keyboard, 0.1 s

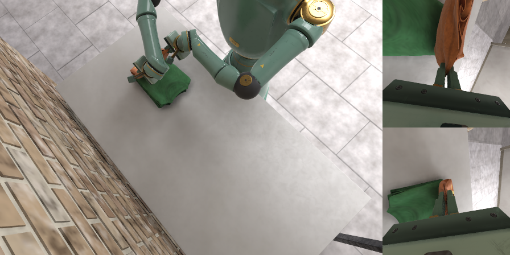R -283 993 565, -50 79 36, -55 -61 57, 7. L -165 996 680, -52 77 37, -53 -63 57, 7. Base. Camera 1979, -6 95 30, 100 6 0

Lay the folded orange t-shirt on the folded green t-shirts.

R> d3 f2 s4 x1 L> d3 f2 s4 x1
